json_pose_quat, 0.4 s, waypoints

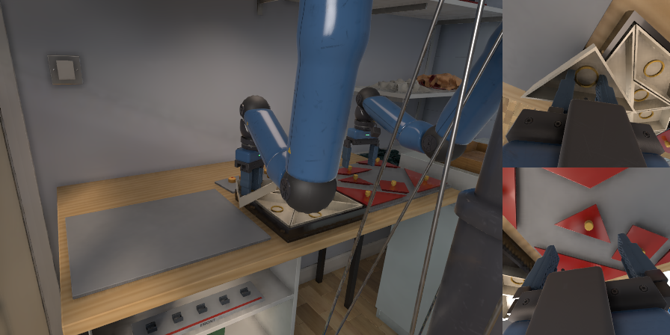R 540 -199 87, 0 0 -100, 0 -100 0, 94. L 411 232 78, 0 1 -100, 58 -81 -1, 35. Base. Camera -385 472 438, 90 -27 -33, -28 -96 3
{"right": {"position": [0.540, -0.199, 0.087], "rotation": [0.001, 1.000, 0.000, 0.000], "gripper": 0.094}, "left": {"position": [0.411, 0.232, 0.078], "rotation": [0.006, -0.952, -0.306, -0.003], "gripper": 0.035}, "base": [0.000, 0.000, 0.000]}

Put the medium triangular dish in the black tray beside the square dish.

{"right": {"rotation": [0.000, 1.000, 0.000, 0.000]}, "left": {"position": [0.465, 0.130, 0.078], "rotation": [0.001, -0.999, -0.032, -0.001], "gripper": 0.024}}
